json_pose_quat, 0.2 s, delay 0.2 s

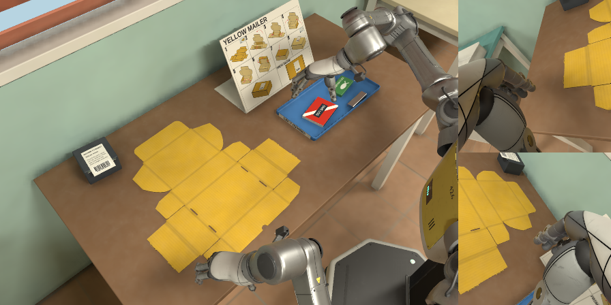R 495 -268 1044, 0 0 -100, 100 0 0, 104, tips 9 -10 133, 25 112 135, 7 113 135, -11 113 131. L 612 331 976, 0 0 -100, -100 0 0, 104, tips 9 10 133, 25 -112 135, 6 -113 135, -11 -113 131. Base. Camera 521 652 1901, 16 -59 -79, -97 -26 0
{"right": {"position": [0.495, -0.268, 1.044], "rotation": [0.002, -0.707, -0.707, 0.000], "gripper": 0.104, "thumb": [0.009, -0.010, 0.133], "index": [0.025, 0.112, 0.135], "middle": [0.007, 0.113, 0.135], "ring": [-0.011, 0.113, 0.131]}, "left": {"position": [0.612, 0.331, 0.976], "rotation": [0.000, -0.707, 0.707, 0.002], "gripper": 0.104, "thumb": [0.009, 0.010, 0.133], "index": [0.025, -0.112, 0.135], "middle": [0.006, -0.113, 0.135], "ring": [-0.011, -0.113, 0.131]}, "base": [0.000, 0.000, 0.000]}

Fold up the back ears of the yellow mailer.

{"right": {"position": [0.494, -0.267, 1.044], "rotation": [0.001, -0.707, -0.707, 0.000]}, "left": {"position": [0.611, 0.332, 0.975]}, "base": [0.016, 0.094, -0.142]}
